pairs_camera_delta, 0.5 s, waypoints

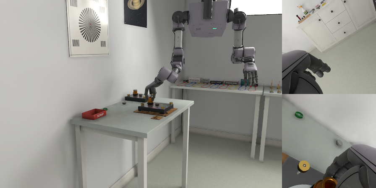R 69 35 1690, 0 98 20, -78 -12 61, 26, tips 15 26 124, 22 68 125, 5 67 125, -12 43 56, -28 41 51. L 702 -75 1550, 0 98 19, 31 -18 93, 96, tips 15 12 123, 26 -105 124, 5 -107 125, -16 -106 122, -40 -102 103. Base. Camera 434, 0 -98 -19

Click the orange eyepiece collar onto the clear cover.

R: position x=+0 y=+8 z=+1 grip=-15 thumb thumb_x=+3 thumb_y=+28 thumb_z=-10 index index_x=-1 index_y=-15 index_z=-4 middle middle_x=+0 middle_y=-15 middle_z=-6 ring ring_x=+0 ring_y=-1 ring_z=+0 little little_x=+0 little_y=-1 little_z=+0 | L: position x=+0 y=+0 z=+0 thumb thumb_x=+0 thumb_y=+0 thumb_z=+0 middle middle_x=+0 middle_y=+0 middle_z=+0 ring ring_x=+0 ring_y=+0 ring_z=+0 | base forward=+0 left=+0 turn_left=+0.0
